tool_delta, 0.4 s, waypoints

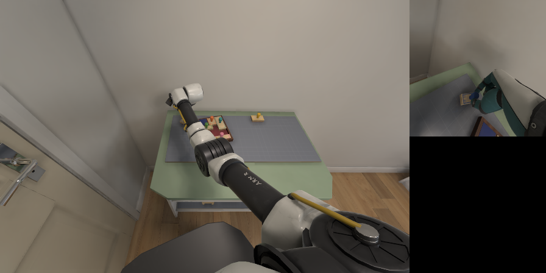R -98 560 637, 0 100 0, -45 0 90, 5, tips 15 33 124, 15 61 126, 6 44 71, -10 40 63, -21 39 56. Base. Camera 622, 2 76 65, 100 -2 0

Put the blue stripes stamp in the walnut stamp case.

R482471439500500479495t501508498i501492498m500500496r500500496l500501497 B500500500
